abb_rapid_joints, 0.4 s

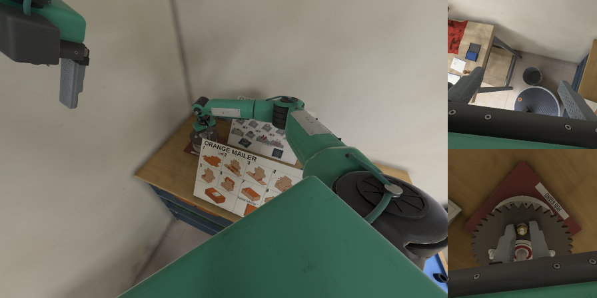R joints 74 35 -88 72 -101 80 -145, 699 -255 112, 0 -1 -100, -6 100 -1, 21. L joints 151 15 -105 106 133 -115 -66, 379 99 619, 10 59 -80, 64 -66 -40, 110. Torso joints 806. Base. Head -30 49. Camera 124 -40 714, 57 -33 -75, -50 -87 0
T_ROB_R: MoveAbsJ [74.0,34.7,-87.6,72.4,-101.3,79.8,-144.9], vmax, fine, tool0;
T_ROB_R: g_MoveTo 21.2;
T_ROB_L: MoveAbsJ [150.9,15.3,-105.2,106.4,133.5,-115.3,-65.9], vmax, fine, tool0;
T_ROB_L: g_MoveTo 110.0;
Set_torso [806.3];
Set_base [0.0,0.0,0.0];
Set_head [-29.8,48.7];

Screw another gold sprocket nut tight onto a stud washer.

T_ROB_R: MoveAbsJ [74.0,34.8,-87.5,72.3,-101.1,79.6,-147.4], vmax, fine, tool0;
T_ROB_R: g_MoveTo 7.1;
Set_base [0.1,0.0,0.0];
Set_head [-29.7,48.8];
